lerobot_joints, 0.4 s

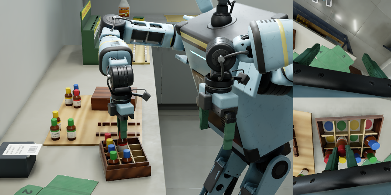R joints 120 16 -109 103 97 -73 83, 425 -26 110, 0 -1 -100, -3 100 -1, 19. L joints 30 126 -3 127 124 -76 29, 313 399 284, 0 0 -100, 0 100 0, 110. Torso joints 463. Base. Camera 818 1233 761, -33 -87 -37, -93 36 0
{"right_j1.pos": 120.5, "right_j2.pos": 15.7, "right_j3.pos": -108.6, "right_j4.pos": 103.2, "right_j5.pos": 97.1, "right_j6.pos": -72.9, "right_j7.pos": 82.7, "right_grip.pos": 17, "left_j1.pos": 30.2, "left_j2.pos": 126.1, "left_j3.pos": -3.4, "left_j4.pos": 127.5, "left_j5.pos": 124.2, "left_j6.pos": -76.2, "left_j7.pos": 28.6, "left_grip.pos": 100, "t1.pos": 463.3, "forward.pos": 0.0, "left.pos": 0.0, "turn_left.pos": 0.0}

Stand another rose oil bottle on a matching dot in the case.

{"right_j1.pos": 117.8, "right_j2.pos": 15.3, "right_j3.pos": -110.1, "right_j4.pos": 102.6, "right_j5.pos": 94.4, "right_j6.pos": -71.2, "right_j7.pos": 83.2, "right_grip.pos": 0, "left_j1.pos": 30.1, "left_j2.pos": 126.0, "left_j3.pos": -3.4, "left_j4.pos": 127.5, "left_j5.pos": 124.1, "left_j6.pos": -76.1, "left_j7.pos": 28.7, "left_grip.pos": 100, "t1.pos": 463.5, "forward.pos": 0.0, "left.pos": -0.1, "turn_left.pos": 0.0}
